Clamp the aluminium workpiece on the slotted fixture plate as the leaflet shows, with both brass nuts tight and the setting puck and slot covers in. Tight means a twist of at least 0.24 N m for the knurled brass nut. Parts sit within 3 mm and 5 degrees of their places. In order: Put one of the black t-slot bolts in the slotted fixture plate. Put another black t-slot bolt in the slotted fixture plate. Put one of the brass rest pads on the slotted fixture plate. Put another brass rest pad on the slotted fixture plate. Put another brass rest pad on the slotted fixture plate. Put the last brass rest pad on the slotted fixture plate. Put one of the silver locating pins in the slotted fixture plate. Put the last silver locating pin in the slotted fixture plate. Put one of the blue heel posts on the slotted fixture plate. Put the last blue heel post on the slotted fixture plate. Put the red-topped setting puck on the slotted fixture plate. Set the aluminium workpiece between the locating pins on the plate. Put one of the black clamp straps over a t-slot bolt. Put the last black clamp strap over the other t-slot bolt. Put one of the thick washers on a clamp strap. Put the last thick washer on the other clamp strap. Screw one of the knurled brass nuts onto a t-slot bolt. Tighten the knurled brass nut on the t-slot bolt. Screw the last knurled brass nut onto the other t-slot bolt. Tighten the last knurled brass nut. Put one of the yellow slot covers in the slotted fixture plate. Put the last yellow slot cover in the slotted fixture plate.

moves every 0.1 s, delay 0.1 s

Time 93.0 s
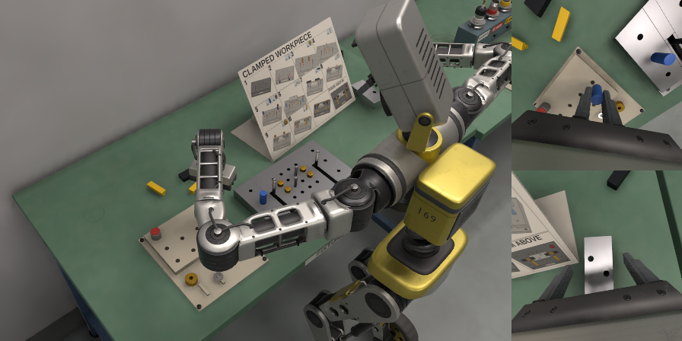C547 R598783614465587536572500570092e681720564 L476769476500600500595501468019e484719403

L540483527e492494528
L543490528e493493535
L545492528
L544492528
L544493529
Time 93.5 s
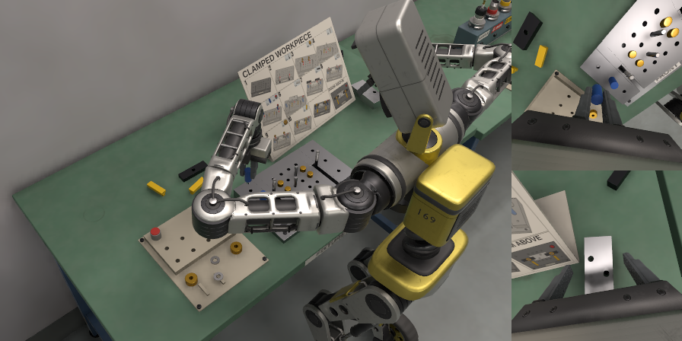C547 R598783614465587536572500570092e681721564 L499761491500600500595500468019e480715420

L544493529
L544493528
L544493528
L544493529e513488548
L544493529
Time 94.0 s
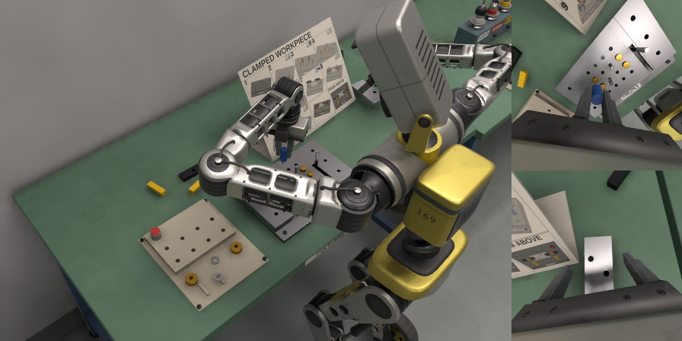C547 R598783614465587536572500570092e681721564 L523757507500600500595500468019e481712446

L544493528
L544495528
L543503528
L540514526
L529530518
